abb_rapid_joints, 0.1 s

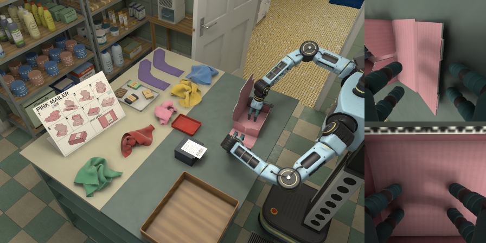R joints 102 10 -127 83 -72 58 151, 480 -34 17, 0 0 -100, -5 100 0, 58, tips 19 -37 131, 19 37 131, -19 38 131, -19 -37 131. L joints 30 60 -36 90 -75 75 104, 468 251 43, 3 -67 -74, -4 74 -67, 57, tips 19 37 131, 19 -36 131, -19 -36 131, -19 37 131. Torso joints 724. Base. Camera 211 1220 1233, 36 -58 -73, -84 -54 1
T_ROB_R: MoveAbsJ [101.6,9.7,-126.7,83.0,-71.8,57.9,151.4], vmax, fine, tool0;
T_ROB_R: g_MoveTo 57.6;
T_ROB_R: Set_thumb [18.6,-36.7,131.1];
T_ROB_R: Set_index [18.6,37.1,131.2];
T_ROB_R: Set_middle [-18.6,37.6,131.3];
T_ROB_R: Set_ring [-18.6,-37.0,131.1];
T_ROB_L: MoveAbsJ [29.7,59.9,-36.3,90.3,-75.2,74.9,103.8], vmax, fine, tool0;
T_ROB_L: g_MoveTo 57.3;
T_ROB_L: Set_thumb [18.6,37.1,130.9];
T_ROB_L: Set_index [18.6,-36.4,130.8];
T_ROB_L: Set_middle [-18.6,-36.5,130.8];
T_ROB_L: Set_ring [-18.6,36.7,130.8];
Set_torso [724.3];
Set_base [0.0,0.0,0.0];

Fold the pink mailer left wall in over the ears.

T_ROB_R: MoveAbsJ [100.4,9.0,-127.2,81.8,-72.1,57.6,151.3], vmax, fine, tool0;
T_ROB_R: g_MoveTo 65.4;
T_ROB_R: Set_thumb [19.5,-38.7,131.9];
T_ROB_R: Set_index [18.6,43.3,131.2];
T_ROB_R: Set_middle [-18.6,38.7,132.1];
T_ROB_R: Set_ring [-18.6,-36.2,131.2];
T_ROB_L: MoveAbsJ [28.8,58.0,-36.2,89.3,-73.9,73.7,102.7], vmax, fine, tool0;
T_ROB_L: g_MoveTo 58.2;
T_ROB_L: Set_thumb [18.7,37.4,130.9];
T_ROB_L: Set_index [18.6,-36.9,130.8];
T_ROB_L: Set_middle [-18.6,-37.1,130.8];
T_ROB_L: Set_ring [-18.6,37.3,130.8];
Set_torso [723.5];
Set_base [0.0,0.2,0.0];
